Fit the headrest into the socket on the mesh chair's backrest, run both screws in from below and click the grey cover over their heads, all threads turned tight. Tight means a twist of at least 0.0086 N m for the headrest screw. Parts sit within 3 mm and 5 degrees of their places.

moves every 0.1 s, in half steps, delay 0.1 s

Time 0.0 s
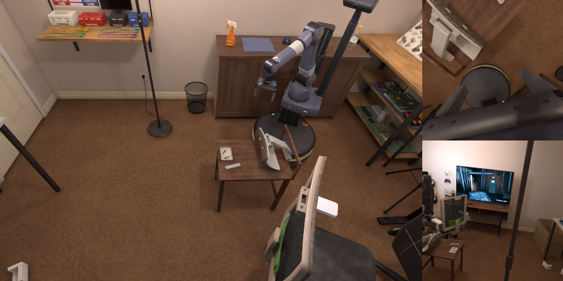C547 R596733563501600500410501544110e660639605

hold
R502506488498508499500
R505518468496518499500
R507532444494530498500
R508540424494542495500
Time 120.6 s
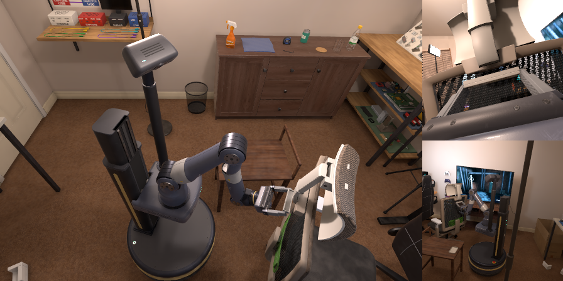C547 R585711362578450463457500410105e524657386

R518494490498502494500
R538488480496502490500
R544482477496502490500
R537478481496500493500
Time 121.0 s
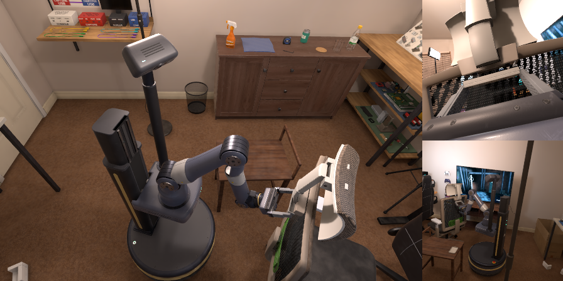C547 R590710359575445463456500410105e525659385

R520482490499500496500
R504488496
R499492499500500500500
R497492500
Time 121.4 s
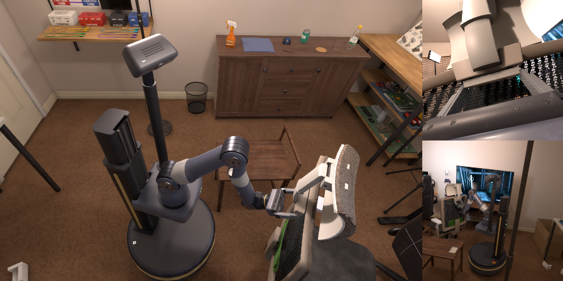C547 R594706357573443464456501410105e525660384

R497492500
R497494500
R499492499
hold
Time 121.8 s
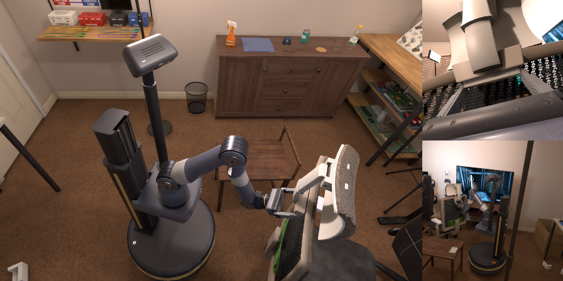C547 R594706357574443464456500410105e524659384

R499492499
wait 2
R499498499
R499502499
hold
R499504499
hold
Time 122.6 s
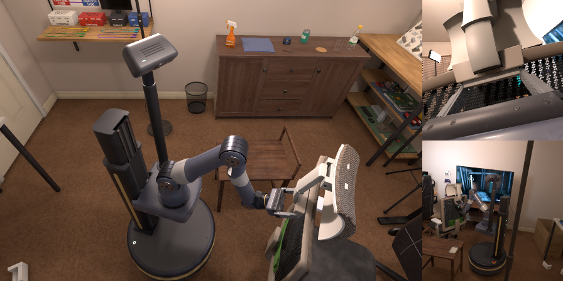C547 R594705357574443464456500410105e525659384

hold
R499502499501500499510
hold
hold
R496502501
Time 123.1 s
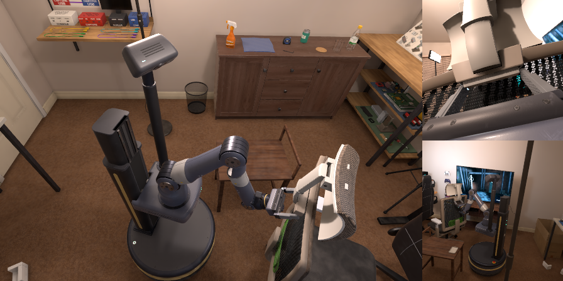C547 R594706357574443464456500410110e525659384

R485514508503500503500
R469526514504500507500
R449528524506500513500
R431526531509500516500
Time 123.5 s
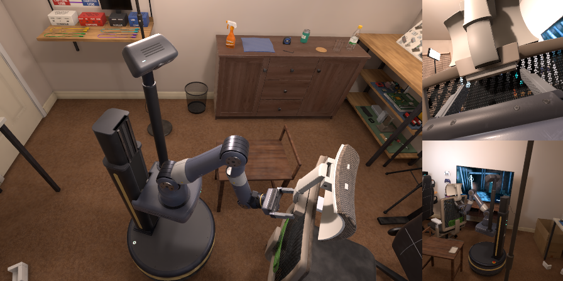C547 R590710359576446463456500410110e525659385

R423526536510500518500
R426524534509500519500
R436520530506500516500
R452514521506500510500
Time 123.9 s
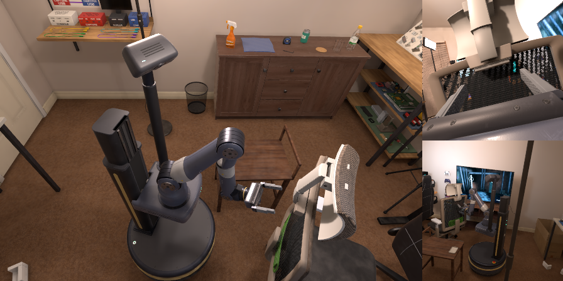C547 R574716367582460460456500410110e522655390

R475506511504500504500
hold
R499500499
hold
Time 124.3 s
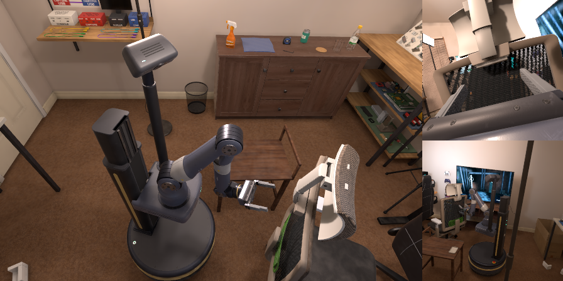C547 R569717369584464459456501410110e520653393

hold
hold
hold
hold
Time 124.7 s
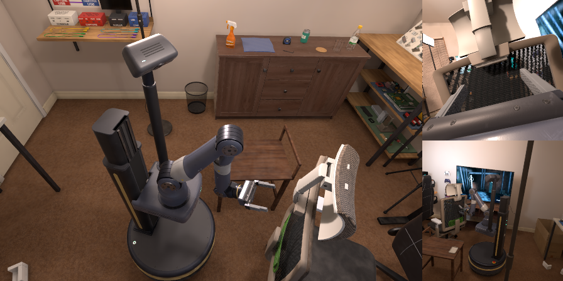C547 R569717369584464459456501410110e521654393

hold
hold
hold
hold
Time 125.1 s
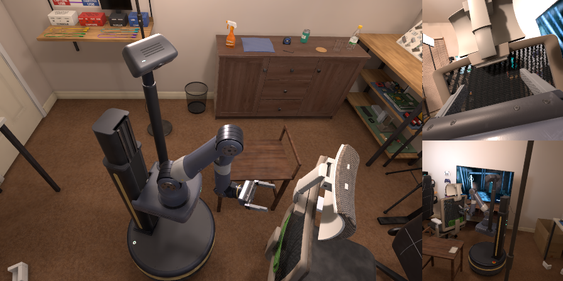C547 R569717369584464459456501410110e521654393

done
